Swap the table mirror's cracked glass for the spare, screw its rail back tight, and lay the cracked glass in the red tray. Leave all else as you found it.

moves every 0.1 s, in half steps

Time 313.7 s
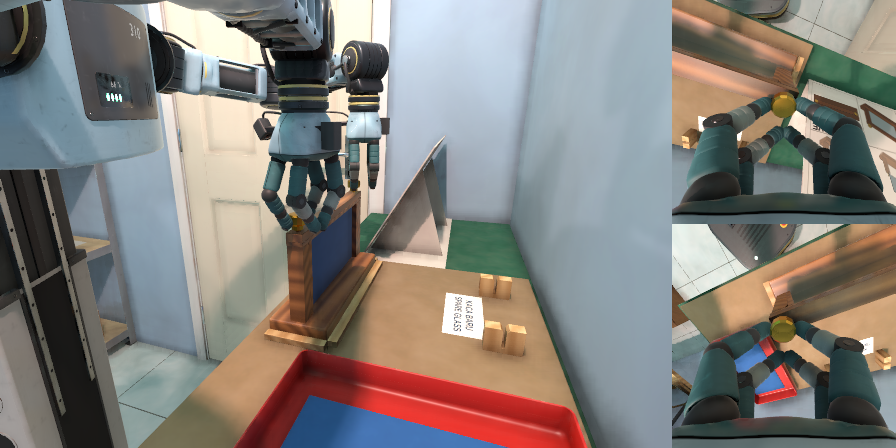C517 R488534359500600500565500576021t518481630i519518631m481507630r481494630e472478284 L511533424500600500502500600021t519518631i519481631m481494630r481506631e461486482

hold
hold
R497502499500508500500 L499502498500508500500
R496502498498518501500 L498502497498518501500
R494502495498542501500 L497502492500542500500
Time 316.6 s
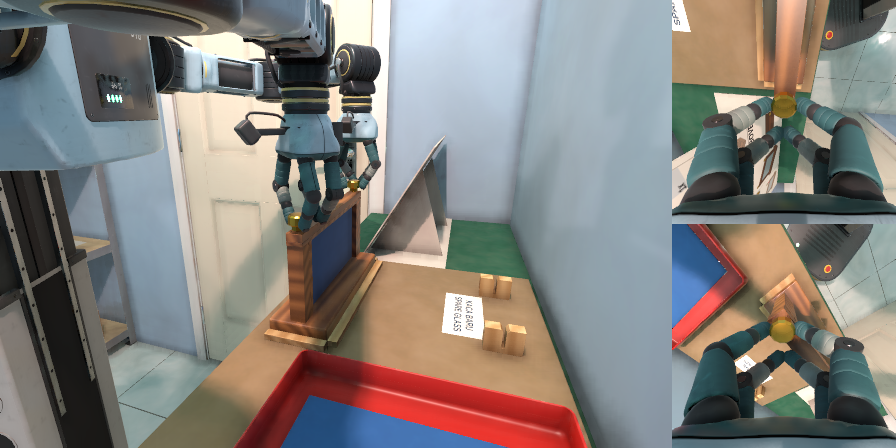C517 R488534364500600500451500587021t518480630i519517631m481507630r481494630e475480289 L508534428500600499407500536021t519518631i519481631m481494630r481506631e458482487

R503502491500560500500 L508502497502560499500
hold
hold
L497500499500502500500
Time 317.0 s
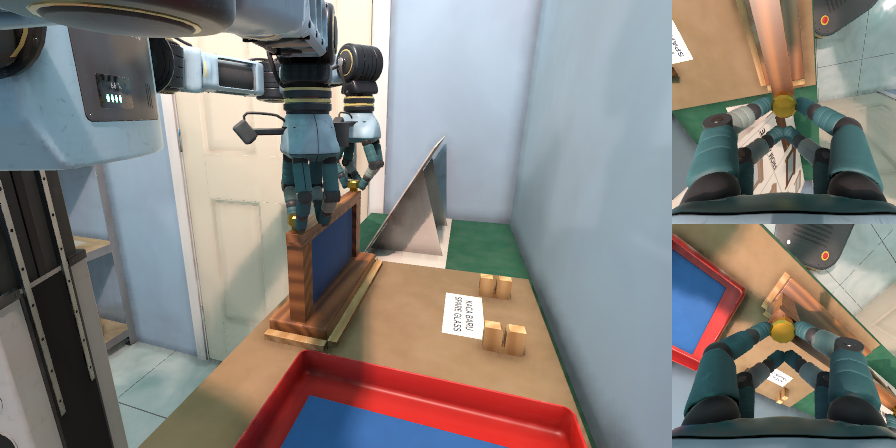C517 R489534363500600500466500594021t518480630i519517631m481507630r481494630e475481288 L509534428500600500414500551021t519518631i519481631m481494630r481506631e458482486

hold
hold
R497500499499492498500t500502500i500496499m500497499r500503499 L497500499500494500500t500497500i500504499m500503499r500497499
R497498499499482498500t500501500i500501500m500499500r500499500 L496500501500482500500t500501500i500501500m500501500r500501500
R495498503500458500500t500498500i500502500m500502500r500498500 L492498503500458500500t500502500i500498500m500498500r500502500
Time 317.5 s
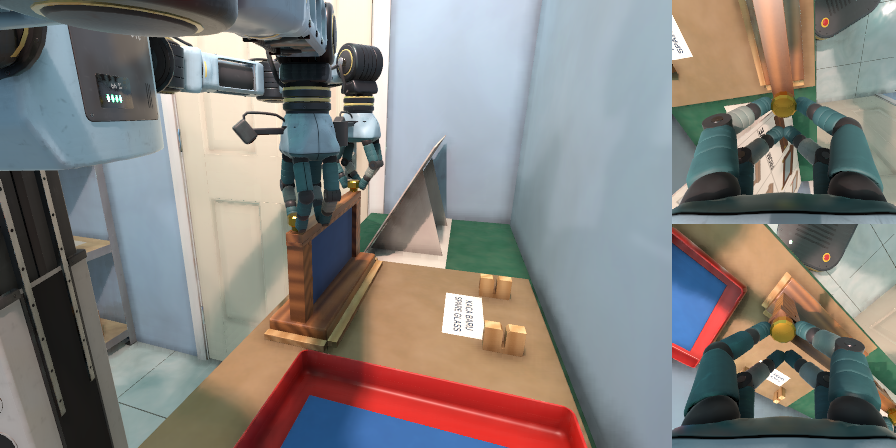C517 R488534363500600499461501592022t518480631i519519631m481507630r481493631e475481288 L508534428500600499411500546022t519519631i519481631m481493631r481507631e458482486

R493500507500432500500t500496500i500504500m500504500r500496500 L488500503502432499500t500504500i500496500m500496500r500504500
R488500511500398500500t500492500i500506500m500513500r500488500 L481498501502398499500t500508500i500492500m500486500r500513500
R482498512502370499500t500495500i500506500m500514500r500485500 L477498499500370500500m500485500r500515500
R476498511502354499500t500500501i500503500m500512500e504494509 L475498495500354500500t500502500i500498500r500513500
